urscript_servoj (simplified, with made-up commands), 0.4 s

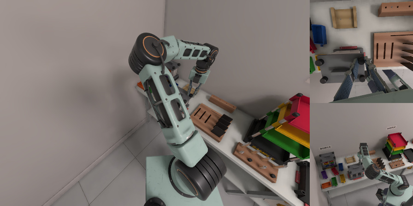R joints -34 55 -80 104 56 74 153, 478 -150 134, -1 0 -100, -57 -82 0, 22. Torso joints 338. Base. Camera -4 130 647, 63 -3 -78, -6 -100 0
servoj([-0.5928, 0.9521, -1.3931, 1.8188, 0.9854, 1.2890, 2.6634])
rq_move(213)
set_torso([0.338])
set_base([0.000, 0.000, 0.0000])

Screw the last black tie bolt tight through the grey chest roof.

servoj([-0.5832, 0.9146, -1.3497, 1.8220, 0.9494, 1.2485, 2.3683])
rq_move(195)
set_torso([0.340])
set_base([0.000, 0.000, -0.0001])
